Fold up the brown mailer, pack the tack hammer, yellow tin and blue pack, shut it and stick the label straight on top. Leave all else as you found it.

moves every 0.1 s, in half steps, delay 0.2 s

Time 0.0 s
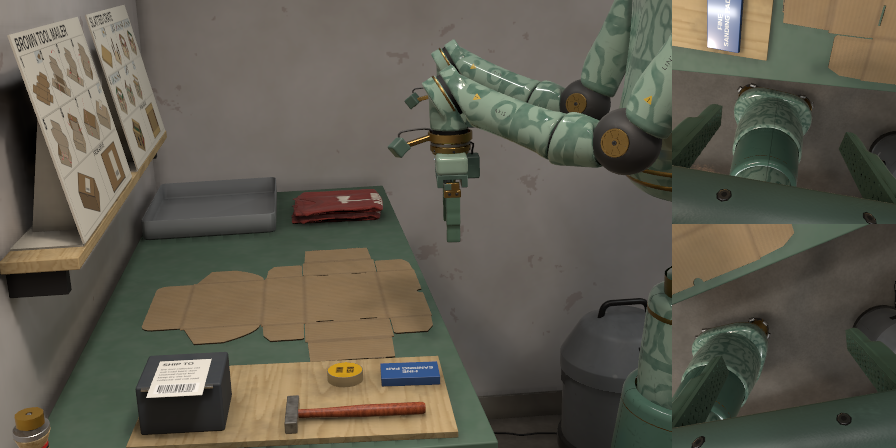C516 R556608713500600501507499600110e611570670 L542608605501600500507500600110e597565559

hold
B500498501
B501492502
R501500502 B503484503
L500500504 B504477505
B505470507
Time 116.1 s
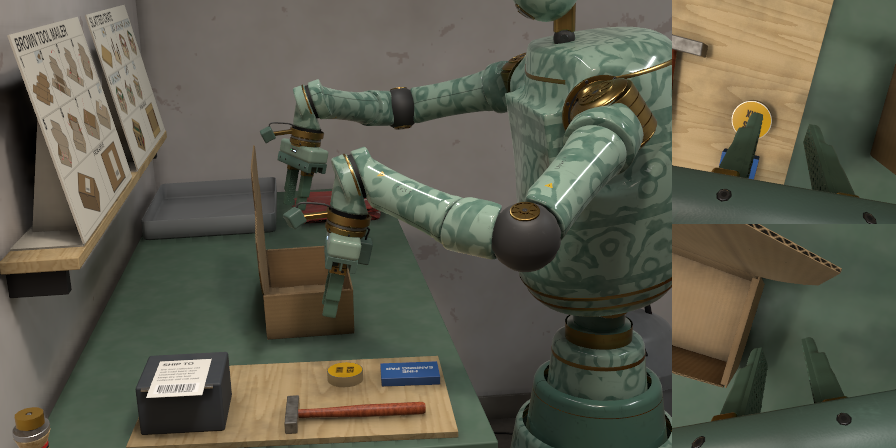C516 R471621706479598495437490577034e532581760 L492633580479598499497500600040e561591538

R487470517503464493500 L530504404501502487500
R485470514502464496500 L527512410500502488500
R483470511500462496500 L523522415499502491500
R481470507497462495500 L514534425
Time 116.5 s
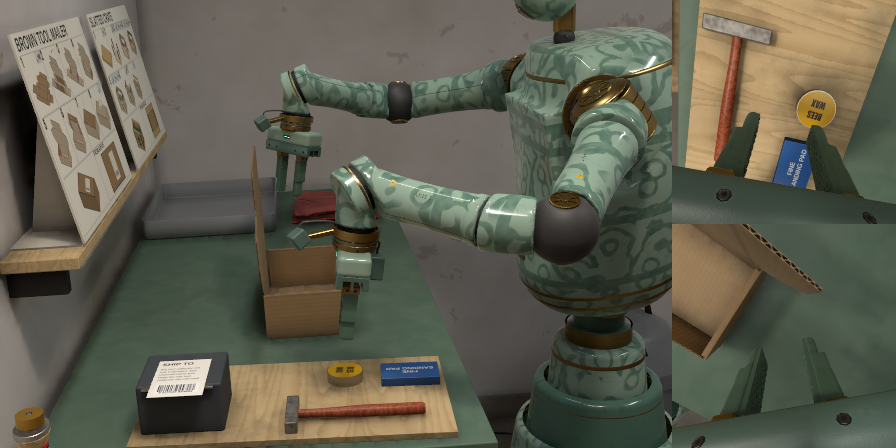C516 R468614710485599492417492556034e530578759 L498635559489599501499499600045e571586530

R478468507497464495500 L509544435499500498500
R479470504498464497500 L504528462
R479470504496464498500 L501508487
R479470504495464496500
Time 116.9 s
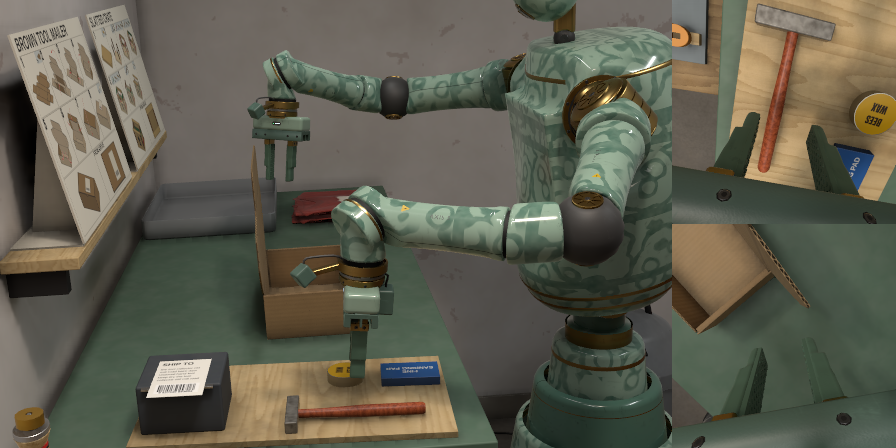C516 R464608711492599486405497530034e527575754 L501642546491600501499499600045e576587528

R479468504494464494500
R479468501494464494500 L501500502
R480472503495466496500
R488482503497478499500
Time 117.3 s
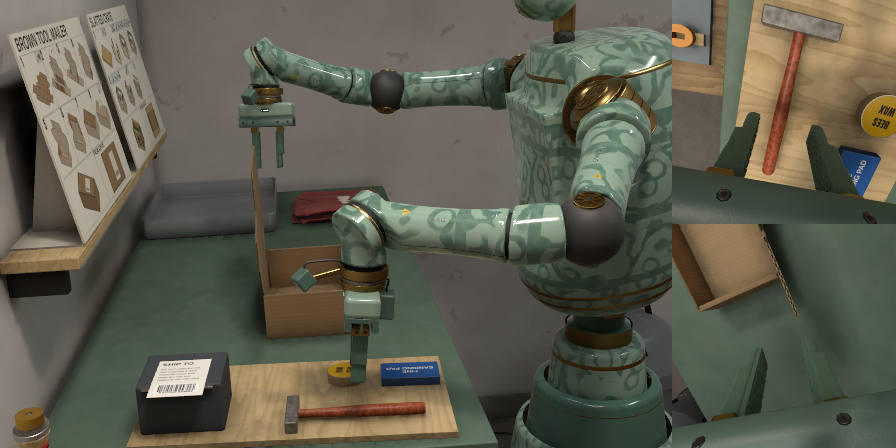C516 R459601712501598480400502503034e523569746 L501642546491600500499500600045e576587528

hold
hold
hold
hold
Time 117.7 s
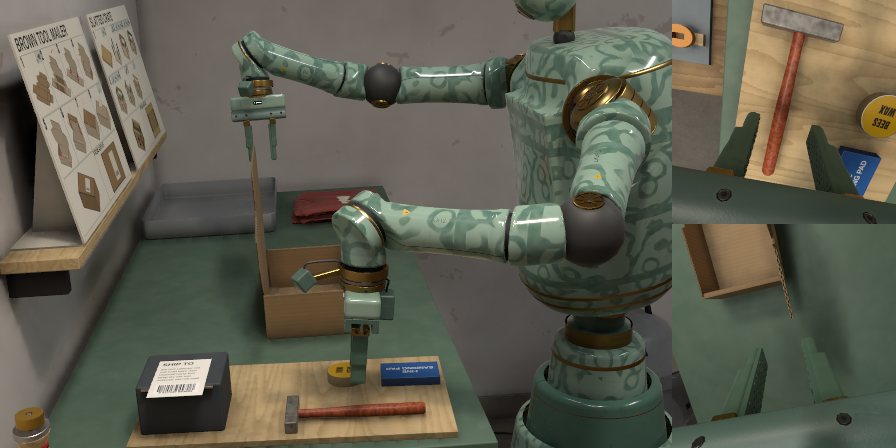C516 R457599713504598479400502493034e521567742 L501642546491600500499500600045e576587528

hold
R503498501
hold
R503498501
hold
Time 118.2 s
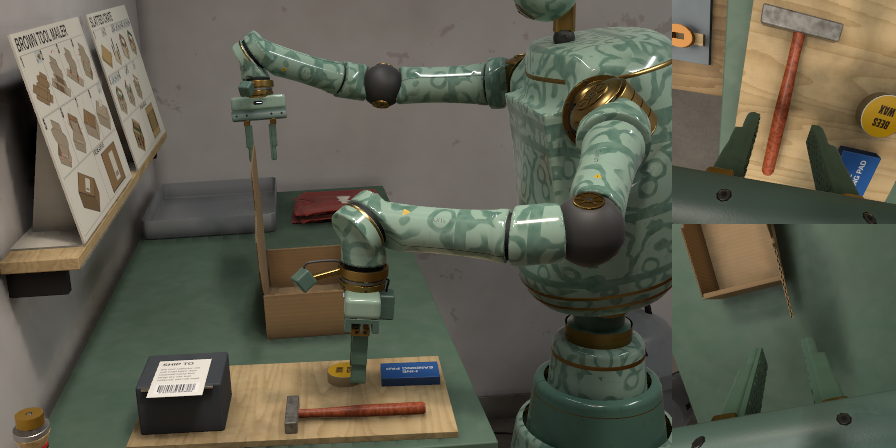C516 R457599712504598479400502493034e521567743 L501642546491600500499500600045e576587528

hold
L477518498
L454540498
L448548500500498500500
L457548499
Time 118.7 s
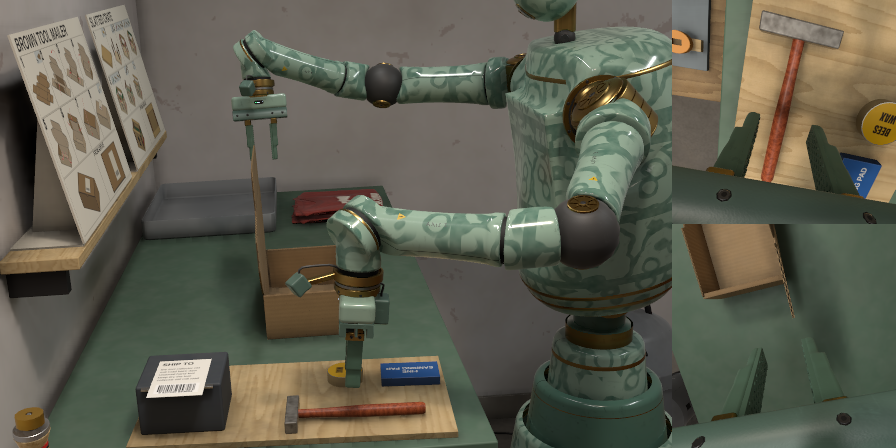C516 R457599713503598479400502493034e521567743 L496647546491600500499499600045e572590531

L476546499
L492540498
L497524499
hold
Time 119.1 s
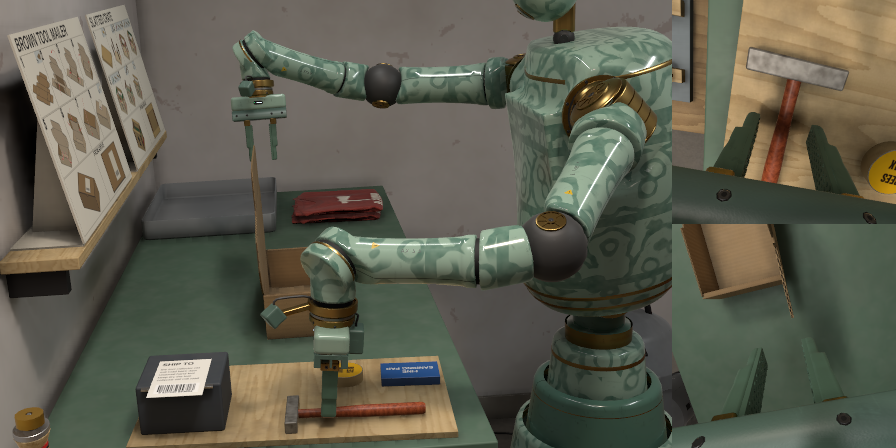C516 R457599713504598479400502493034e521567743 L490657546491600500499499600045e566595536

hold
L502498499500500500493
L502500499
L500500500500500500493
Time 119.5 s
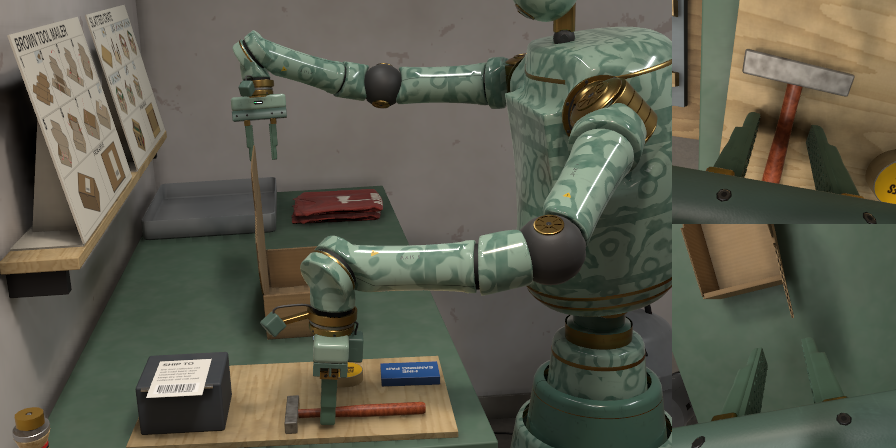C516 R457599713504598479400502493034e521567743 L489658546491600500499500600038e566596537

hold
L503498501500500500493
L503498501
L502498499500500500493
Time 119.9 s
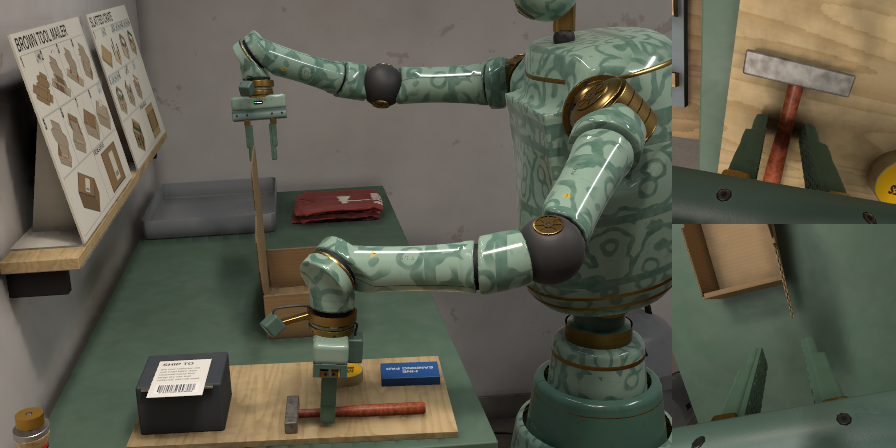C516 R457599713504598479400502493034e521567743 L489658546491600500499500600024e566596537

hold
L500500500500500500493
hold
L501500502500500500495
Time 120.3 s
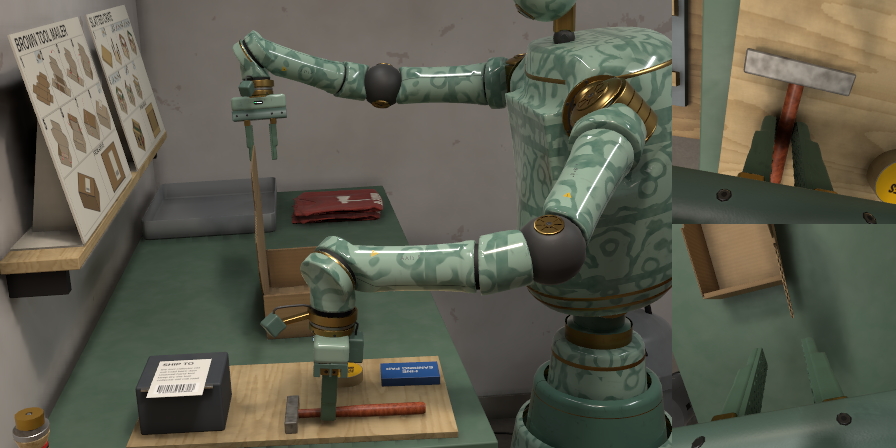C516 R457599713504598479400502493034e521567743 L489658545491600500499500600014e566596537

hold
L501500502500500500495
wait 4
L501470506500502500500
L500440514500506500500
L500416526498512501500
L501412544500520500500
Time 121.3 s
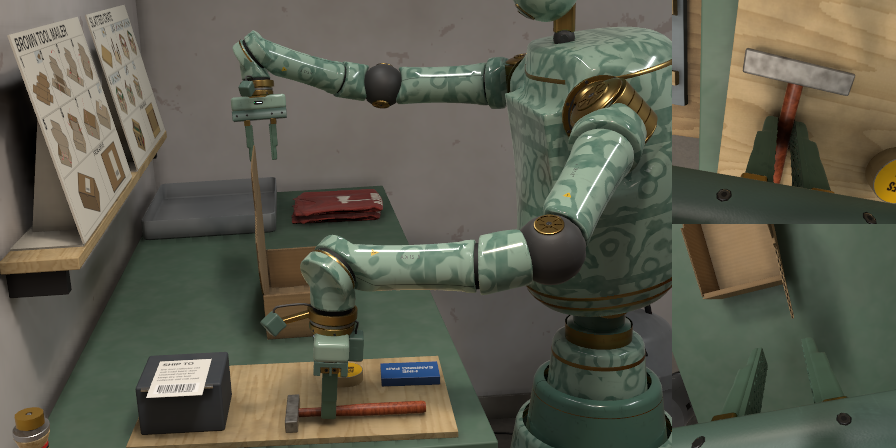C516 R457599712504598479400502493034e521567743 L490656546492600501499499600014e566595536

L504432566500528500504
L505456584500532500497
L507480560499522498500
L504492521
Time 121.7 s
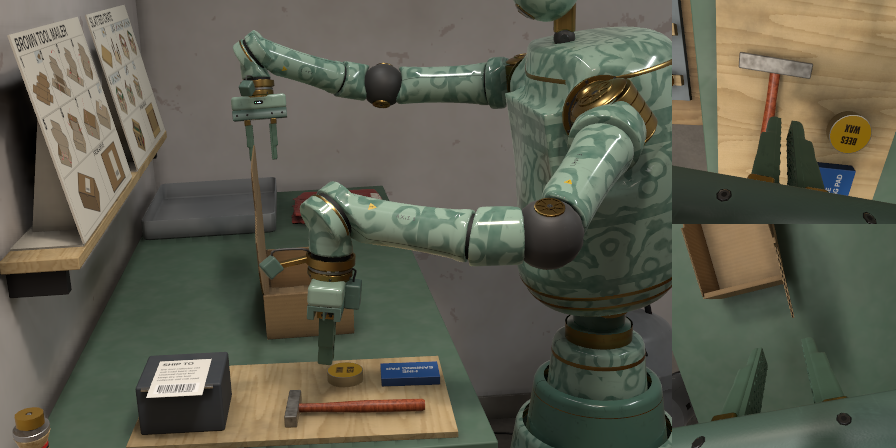C516 R457599713504598479400502493034e521567743 L490638558491600502517500599004e563589536

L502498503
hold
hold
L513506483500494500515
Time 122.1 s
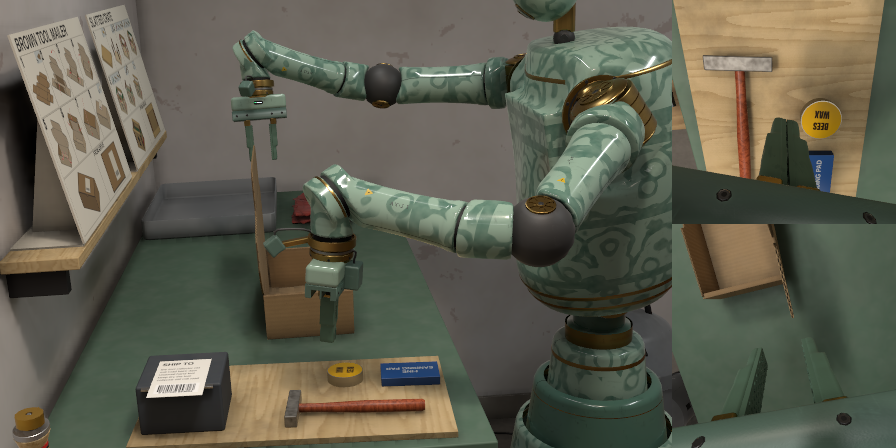C516 R457599712504598479400502493034e521567743 L490637564492600502523500597000e562589536

L524514464500486500531
L530516458500482500500
L530516458500484500515
L529516456500484500500
